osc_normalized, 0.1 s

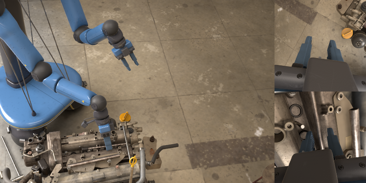R 735 -219 552, 46 -24 -85, 61 -62 50, 30. L 628 108 771, 56 9 -82, -38 -86 -35, 36. Camera 1312 -1046 2103, -32 58 -75, 82 56 8

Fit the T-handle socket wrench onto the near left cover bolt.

[0.000, 0.000, 0.000, 0.000, 0.000, 0.000, 0.99, 0.000, 0.000, 0.000, 0.000, 0.000, 0.000, 0.23]
